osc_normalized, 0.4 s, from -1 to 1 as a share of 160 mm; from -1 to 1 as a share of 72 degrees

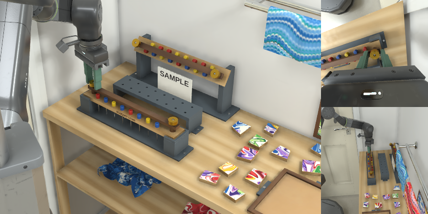R 537 -383 101, -1 0 -100, 98 21 -1, 34. Camera -747 37 944, 73 -37 -57, -44 -90 1

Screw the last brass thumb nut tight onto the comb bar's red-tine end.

[-0.002, -0.003, 0.000, 0.002, -0.002, 0.399, 1.00]
